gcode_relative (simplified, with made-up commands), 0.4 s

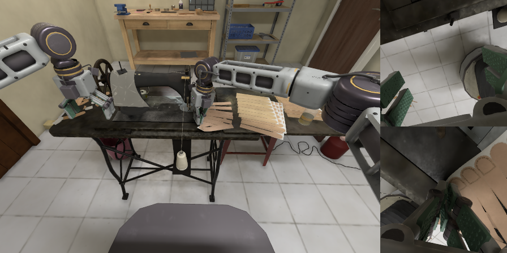R 657 -21 793, 0 11 -99, 38 -92 -10, 3. L 527 347 912, 0 0 -100, 0 -100 0, 112. Camera 110 4 1254, 73 2 -68, 2 -100 0

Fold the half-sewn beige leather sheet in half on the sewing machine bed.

T1 G91 G1 X-4.1 Y-2.9 Z8.6 A-2.5 B1.6 C1.0 S4.7
